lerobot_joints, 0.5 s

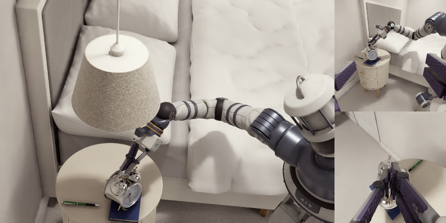R joints -4 53 -130 116 76 63 -9, 417 -488 192, 78 10 -62, 9 -100 -5, 4. L joints 146 32 37 79 31 -80 66, 444 54 343, -33 -93 -14, -94 33 5, 120. Torso joints 341. Camera 1116 325 1490, -53 -50 -69, -74 67 8
{"right_j1.pos": -3.6, "right_j2.pos": 53.0, "right_j3.pos": -130.2, "right_j4.pos": 115.5, "right_j5.pos": 75.6, "right_j6.pos": 62.5, "right_j7.pos": -8.7, "right_grip.pos": 3, "left_j1.pos": 145.6, "left_j2.pos": 31.6, "left_j3.pos": 36.8, "left_j4.pos": 78.6, "left_j5.pos": 31.1, "left_j6.pos": -80.2, "left_j7.pos": 65.7, "left_grip.pos": 100, "t1.pos": 340.7}

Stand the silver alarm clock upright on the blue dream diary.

{"right_j1.pos": -3.7, "right_j2.pos": 52.3, "right_j3.pos": -131.0, "right_j4.pos": 116.7, "right_j5.pos": 74.8, "right_j6.pos": 62.1, "right_j7.pos": -8.2, "right_grip.pos": 0, "left_j1.pos": 145.5, "left_j2.pos": 31.6, "left_j3.pos": 36.8, "left_j4.pos": 78.6, "left_j5.pos": 31.1, "left_j6.pos": -80.2, "left_j7.pos": 65.7, "left_grip.pos": 100, "t1.pos": 340.8}
